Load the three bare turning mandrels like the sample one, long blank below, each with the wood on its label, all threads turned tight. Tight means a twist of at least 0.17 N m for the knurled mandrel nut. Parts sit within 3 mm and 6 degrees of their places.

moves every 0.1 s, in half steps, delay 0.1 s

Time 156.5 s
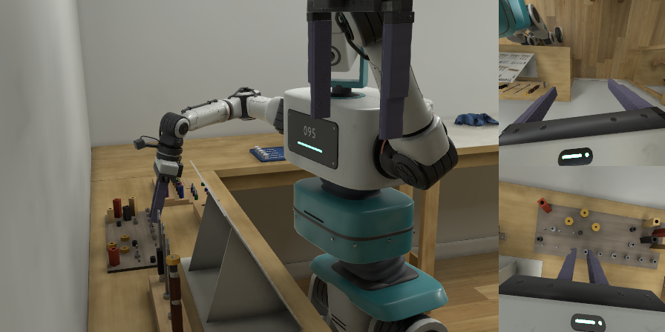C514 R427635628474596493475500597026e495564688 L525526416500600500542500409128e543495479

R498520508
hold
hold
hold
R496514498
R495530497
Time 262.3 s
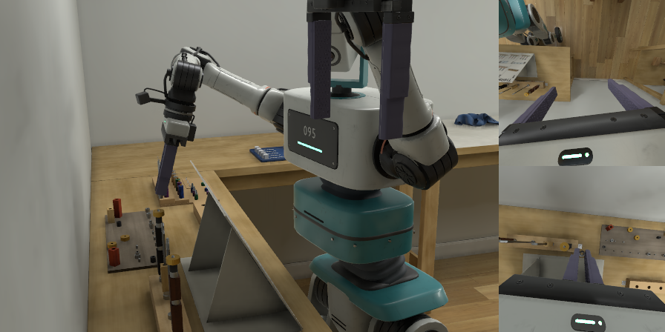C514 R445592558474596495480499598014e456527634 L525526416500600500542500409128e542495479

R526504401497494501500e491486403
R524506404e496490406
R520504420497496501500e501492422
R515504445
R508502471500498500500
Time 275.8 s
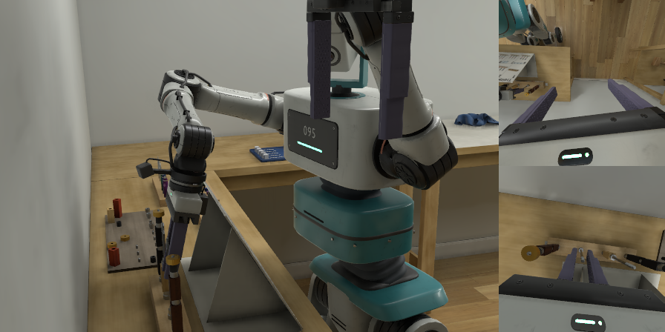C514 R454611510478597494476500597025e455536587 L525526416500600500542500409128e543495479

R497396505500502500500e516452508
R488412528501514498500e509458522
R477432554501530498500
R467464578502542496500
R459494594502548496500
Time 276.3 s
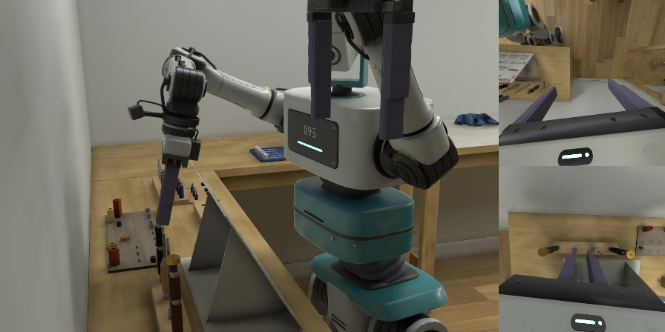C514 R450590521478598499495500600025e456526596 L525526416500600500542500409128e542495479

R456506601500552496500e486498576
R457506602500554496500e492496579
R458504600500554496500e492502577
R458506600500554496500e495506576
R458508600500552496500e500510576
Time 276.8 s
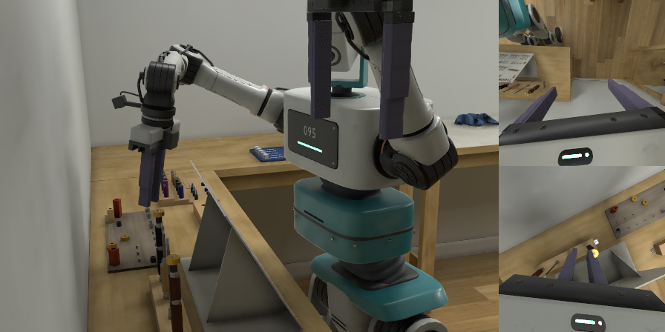C514 R438592548484598507544501590025e454526618 L525526416500600500542500409128e543495479

R460510601499552497500e503514578
R465514601499554497500e506516577
R469520601499554497500e509520576
R471526602497554496500e512526578
R474530601497552496503e518526576
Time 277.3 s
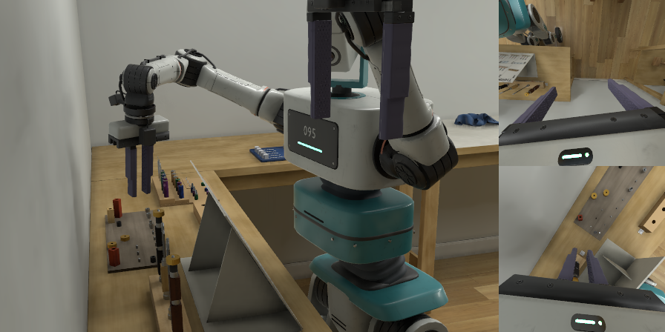C514 R429597576492599511583500556025e456532641 L525526416500600500542500409128e543495479

R476532600498552499500
R476532600498552499500
R476534600496552498500
R476534600496554498500
R473534598497554501500e534530557
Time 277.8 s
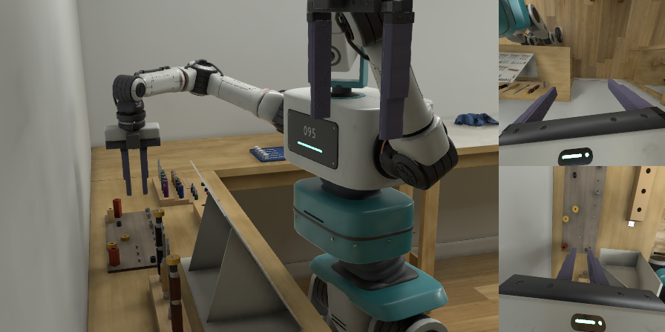C514 R422606604499600509600500509028e463542661 L525526416500600500542500409128e543495479

R466534597497552501500e532526548
R461534595497552501500
R458534593497554501500
R452534590497554501500
R449532588498552504500
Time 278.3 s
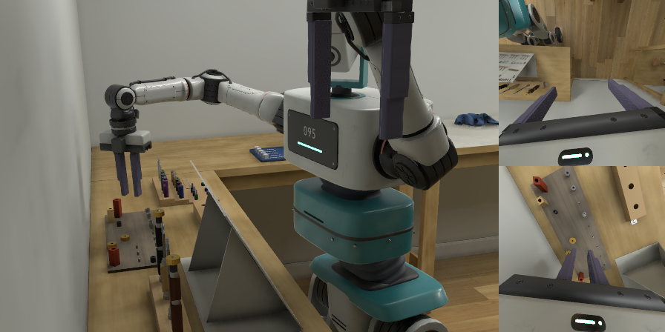C514 R411615630503600505591499459028e470549671 L525526416500600500542500409128e543495479

R445532586498552504500
R443532586498552504500e496502496
R443532586498552504500
R441532585497552505500
R444534584500552504500
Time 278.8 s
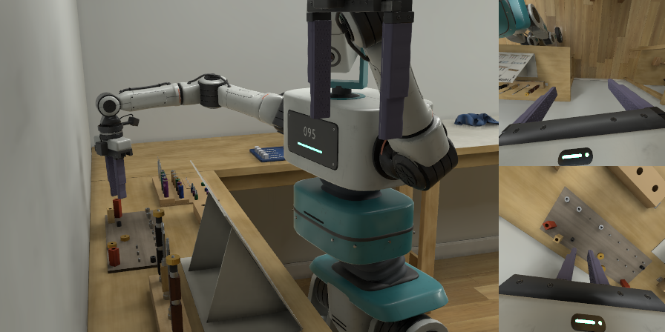C514 R396624654502600500560499420028e468551669 L525526416500600500542500409128e543495479

R448534577500546504500
R464534549500530504500
R482532522501514503500
R490520506
hold
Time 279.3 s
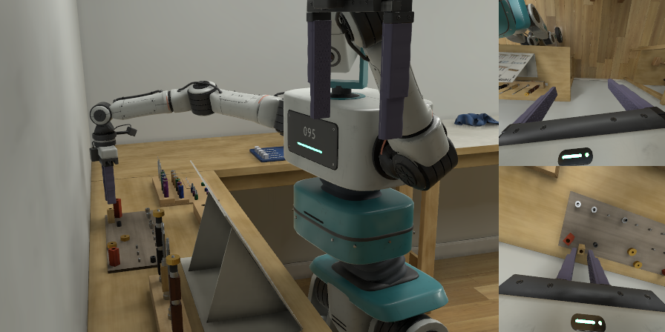C514 R388633666501600500539500408028e462555663 L525526416500600500542500409128e543495479

hold
hold
hold
R500500500500502500500
R500506500
R500516500
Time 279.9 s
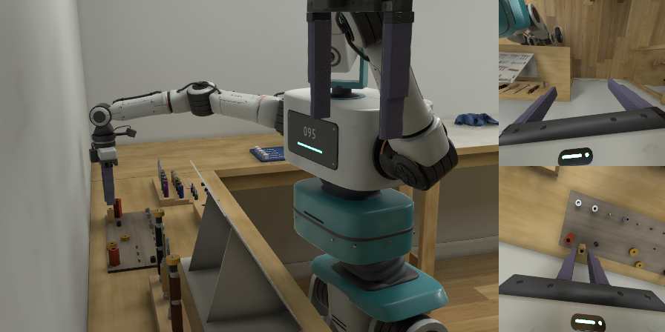C514 R388633666500600500538500408028e462555663 L525526416500600500542500409128e543495479

R498526499500502500500
R498534499500504500500
R500536500500506500500
R499532502
R499520502499502502472
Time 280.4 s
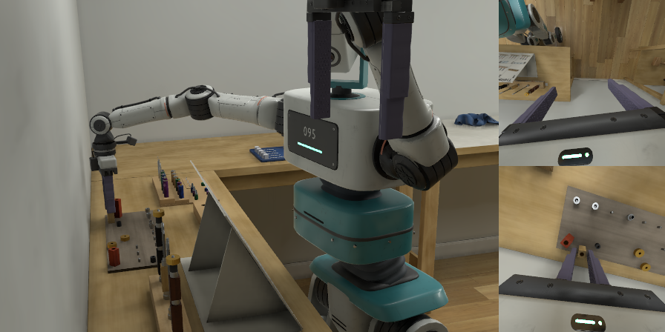C514 R388641666501600500535500406028e461559662 L525526416500600500542500409128e543495479

R500508500
hold
hold
hold
R500500500
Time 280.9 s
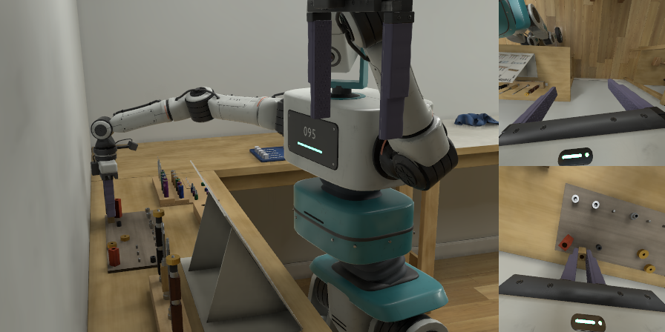C514 R388643666500600500535500406018e461559662 L525526416500600500542500409128e543495479

R500490500e496492498
R500474500e500484500
R505456485500492500500e508478511
R520442461501474498500e524470523
R533440436500458500500
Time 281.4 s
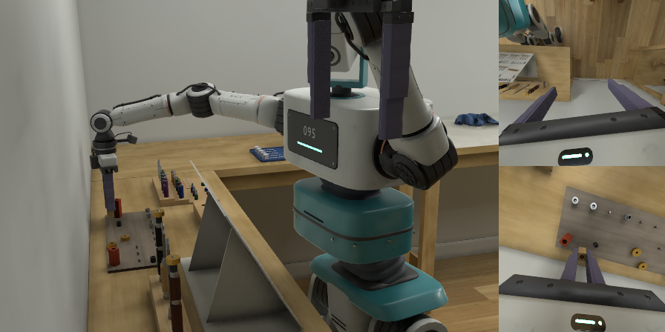C514 R389634662500600500543500410018e464554665 L525526416500600500542500409128e543495479

R542448418500446500500
R543454410499440497500
R544458408499440497500
R545458406499440497500
R545458406499438497500
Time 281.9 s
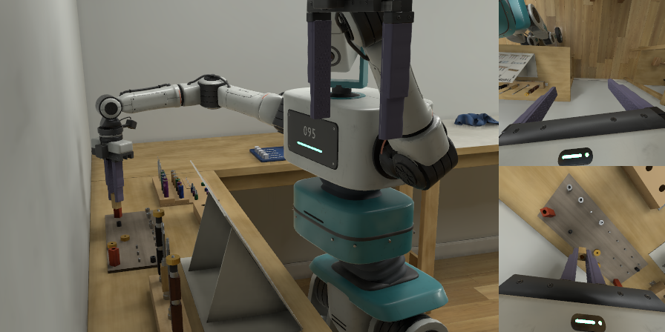C514 R401621638499600500584501445018e469551670 L525526416500600500542500409128e543495479

R544458408499438497500e496480491
R544458408498440499500e491478487
R544458408498440499500e486476479
R544458408498440499500e482474473
R544458408500440500500
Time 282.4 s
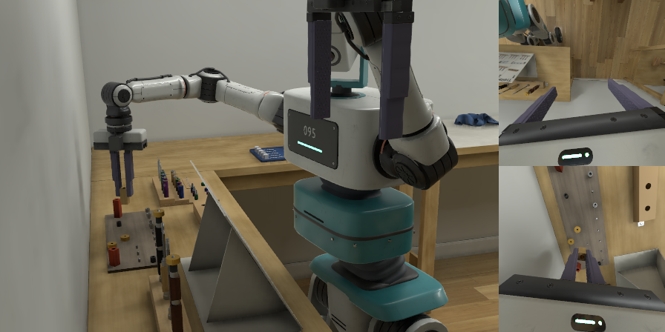C514 R413609613500600500600500500018e466545666 L525526416500600500542500409128e543495479

R544458408500438500500
R544456408499438497500
R544458408499440497500
R544458408498440499500e479464449
R544460408498440499500e480462443
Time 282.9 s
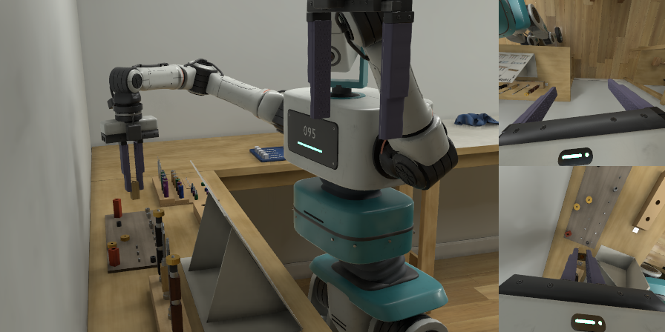C514 R425597588500600500583500556018e460537654 L525526416500600500542500409128e543495479

R545462406500440500500e480468438
R546470405500438500500e479474431
R544476404498438499500e481478427
R545484402498438499500e482482424
R547492403498440499500e485486419
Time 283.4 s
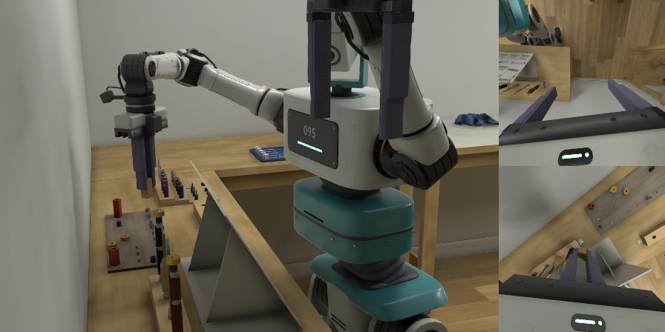C514 R438590561500600501538500593018e455529634 L525526416500600500542500409128e542495479

R548498401498440499500e489492416
R546502400498440499500e492496413
R546506405500442500500e496500411
R539506419497450501500e499502426
R526504444497464501500
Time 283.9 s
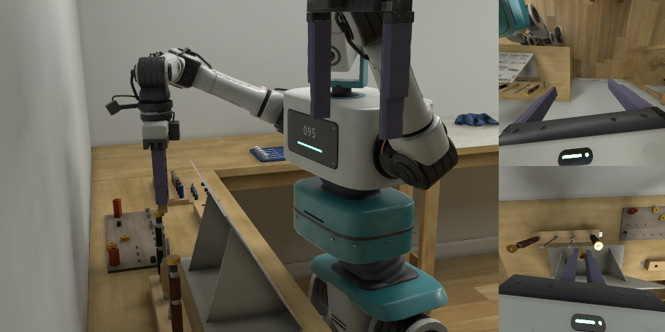C514 R450590536500600501484499599018e453528610 L525526415500600500542500409128e542495479

R515502470498480499500
R505500489
R501500498
hold
hold
R490502497
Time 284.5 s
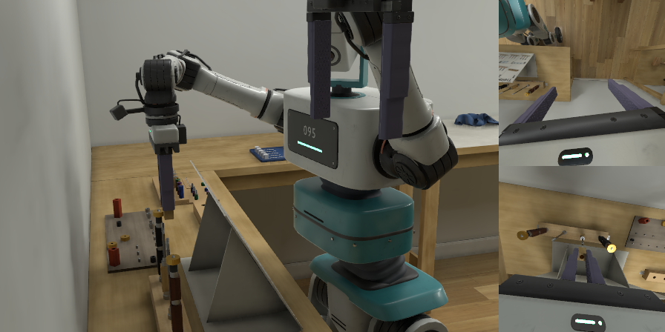C514 R452590531500600500476500597018e453529606 L525526416500600500542500409128e542495479

R482506495
R482512495
R487516498
R494522499499500502500
R498532499
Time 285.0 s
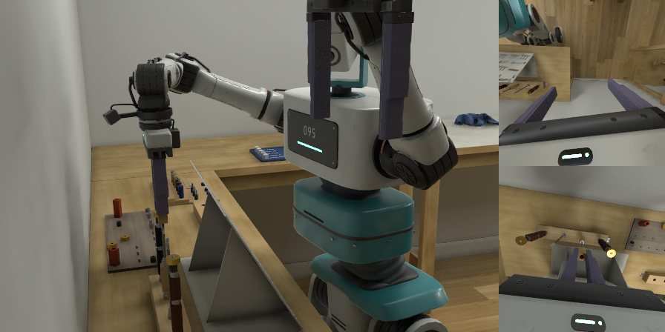C514 R449593531500600500476500597018e452531606 L525526416500600500542500409128e543495479

R500554500e493518501
R500570500e491524500
R500570500e490528502
R500560500
R499540502
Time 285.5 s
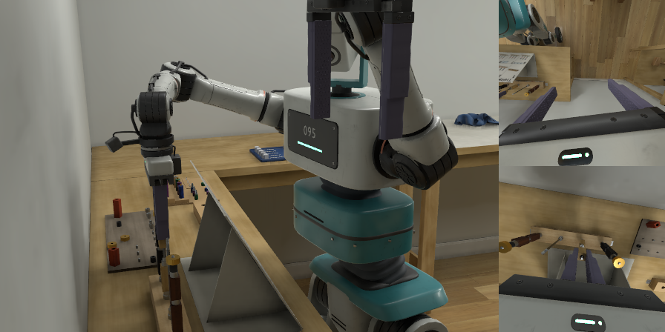C514 R449609531500600500476500597018e450538606 L525526416500600500542500409128e543495479

R500522500
R500510500
R500504500
hold
hold
R500500500500500500511
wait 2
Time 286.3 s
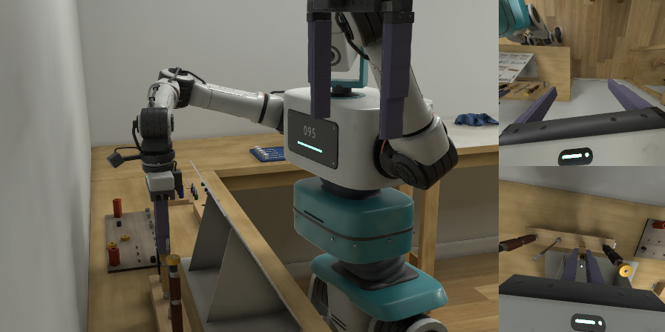C514 R449614531500600500476500597018e449539606 L525526416500600500542500409128e543495479

hold
hold
hold
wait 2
R500490500
R498474499
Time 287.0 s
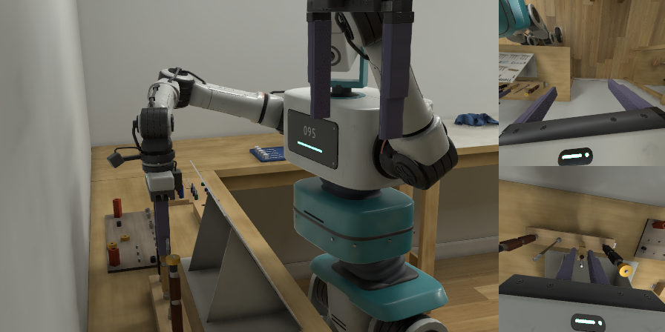C514 R449613531500600500476500597029e449539606 L525526416500600500542500409128e543495479

R498446499
R500418500e513460500
R498410517502502501500e515454514
R491420545501506503500e511464541
R483450574500510504500e504480572
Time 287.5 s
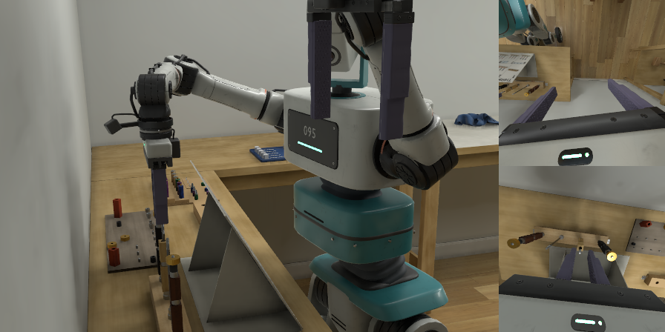C514 R448593535499600500478500597029e452530610 L525526415500600500542500409128e543495479

R477482594498512504500e502496593
R474504604500514504500e505508601
R475512606500514504500e511514602
R475516606500514504500e517518600
R475520606502514505500
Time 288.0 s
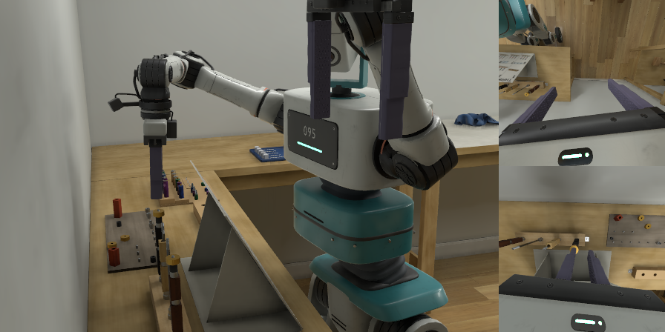C514 R441593562494600499490501600029e455532638 L525526416500600500542500409128e543495479

R476526605502514505497
R477530603502516505497
R478534601502516505500
R477538598502514505500e543538580
R477540598502514505500e548536574
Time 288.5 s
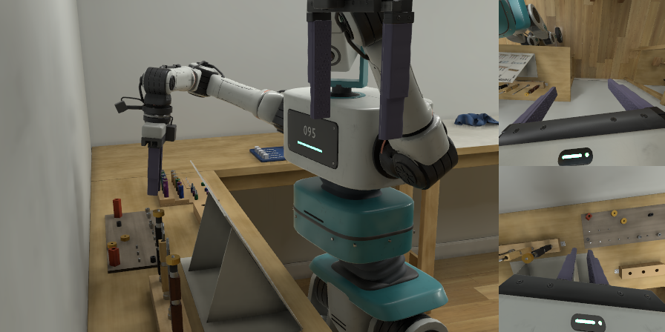C514 R435602591488599500504500600026e464543662 L525526416500600500542500409128e543495479

R477540598502514505500
R476540600502514505500
R476542600502514505500
R477542598502514505500
R477540598502514505500
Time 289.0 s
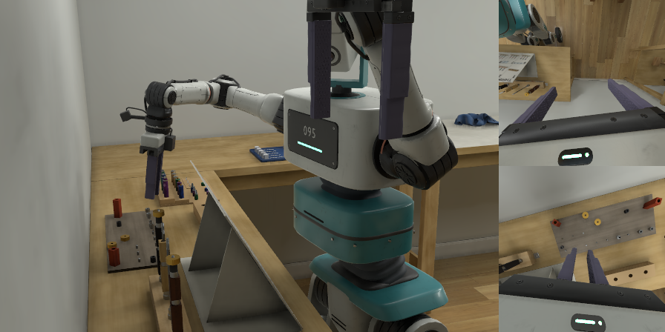C514 R429613618484599502517501598026e480556679 L525526416500600500542500409128e543495479

R477540598504514506500
R477540598504514506500
R477540598502516505500
R476540600502516505500
R476542600504514506500e546524516
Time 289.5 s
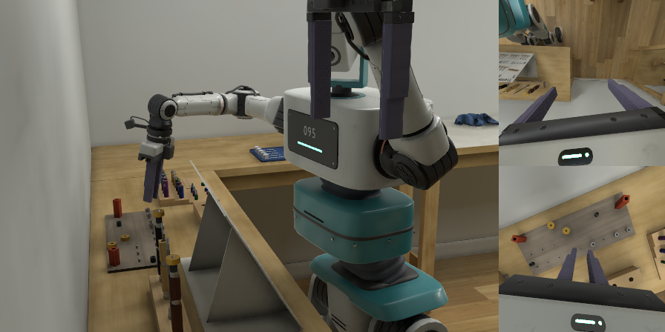C514 R422624645480598506531501595026e495564687 L525526416500600500542500409128e543495479

R477542598504514506500e538522513
R476540596502514505500e529518508
R477540594502514505500e524516505
R482540576504510506500
R490538542503506504500
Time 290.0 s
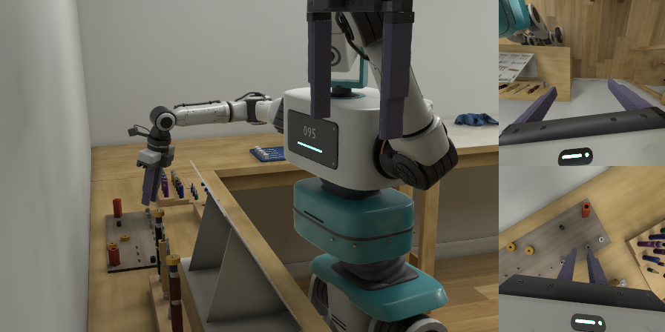C514 R416636670476597511542500591026e503569690 L525526416500600500542500409128e543495479

R496528516
hold
R500502500
hold
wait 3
R499500497
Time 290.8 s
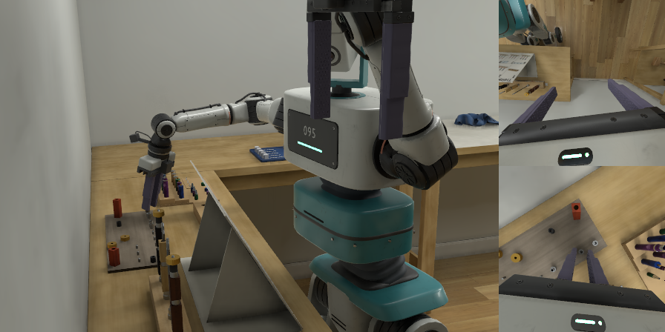C514 R416639672476596511543500590026e503568690 L525526416500600500542500409128e543495479

hold
R501500498
hold
hold
R497510501
R497522501
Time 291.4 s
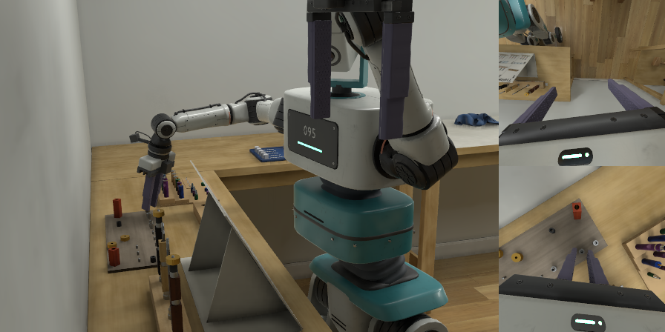C514 R416640672476596511543500590026e503568690 L525526416500600500542500409128e543495479

R497528501
R499526502
R500516500
R500504500
hold
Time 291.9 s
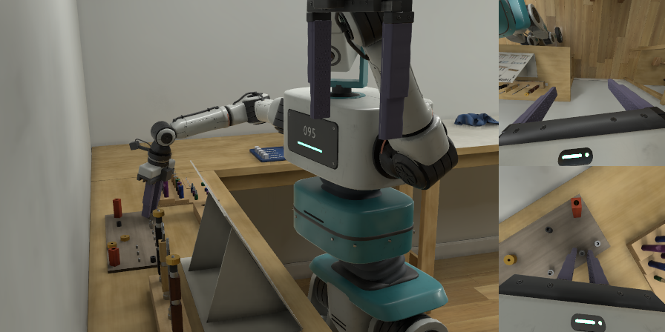C514 R415645672476596512543500590026e501567690 L525526416500600500542500409128e543495479

R500498500500500500474
hold
hold
R500500500
R500498500
R500484500
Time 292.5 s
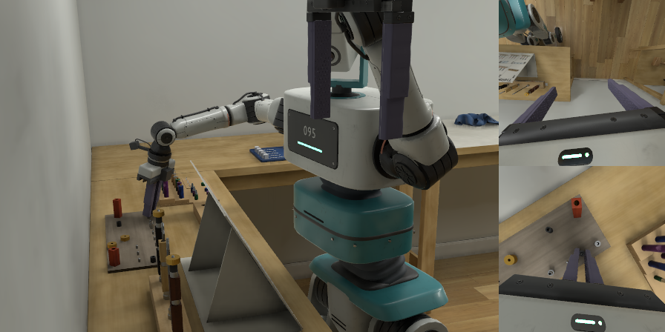C514 R415645672476596511543500590014e501567690 L525526416500600500542500409128e543495479

R500466496
R507448472500498500500
R515440447500492500500
R520444425500488500500e493504496
R524452409501488498500
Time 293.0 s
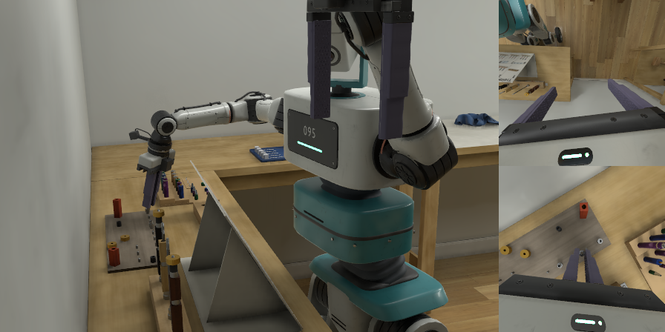C514 R418633664475596511540500592014e502568690 L525526416500600500542500409128e542494479

R525456403501486498500
R526460404499486497500
R525458403498486499500
R525458403498486499500
R525458403498486499500
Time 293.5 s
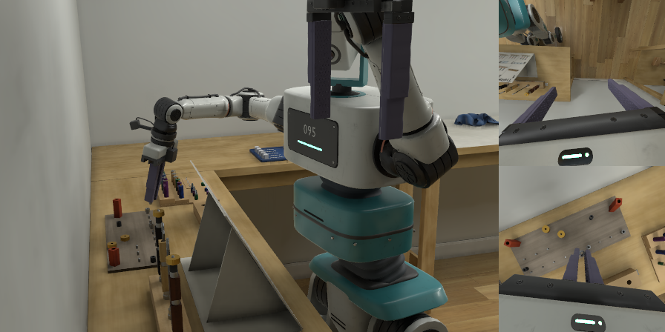C514 R424621638474596508528500596014e492562686 L525526416500600500542500409128e542494480

R526458405498486499500
R526458405500486500500
R525458403500486500500
R525458403498486499500
R525458403498486499500
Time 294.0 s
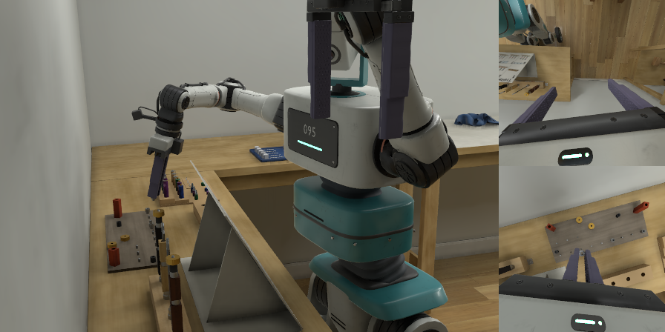C514 R431611614473596505516499599014e479555679 L525526416500600500542500409128e542494480

R526458404498484499500e446448439
R526458404498484499500e451442433
R524456404498486499500e455446426
R525460403500486500500e457448420
R526466401500486500500e463452418
